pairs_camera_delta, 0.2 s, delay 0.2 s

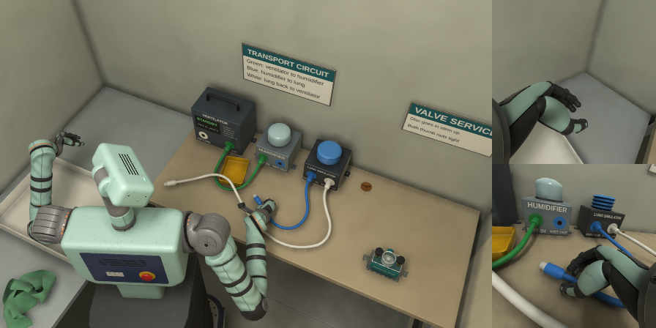R 65 167 1821, -24 7 97, 84 -49 25, 24, tips 13 21 105, 20 57 105, 6 58 106. L -630 -86 1741, 65 6 76, 65 47 -60, 23, tips 13 -21 104, 20 -57 106, 5 -57 105. Base. Camera 1569, -3 -60 -80

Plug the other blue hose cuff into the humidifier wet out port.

R: position x=+0 y=+2 z=+2 rotation rx=-0.2 ry=+0.0 rz=+0.1 grip=-12 thumb thumb_x=+0 thumb_y=+6 thumb_z=+0 index index_x=+0 index_y=-4 index_z=+0 middle middle_x=-1 middle_y=-7 middle_z=-1 | L: position x=+0 y=+0 z=+0 grip=-1 thumb thumb_x=+0 thumb_y=+1 thumb_z=+0 index index_x=+0 index_y=+0 index_z=+0 middle middle_x=+0 middle_y=+0 middle_z=+0 | base forward=+0 left=+0 turn_left=+0.0
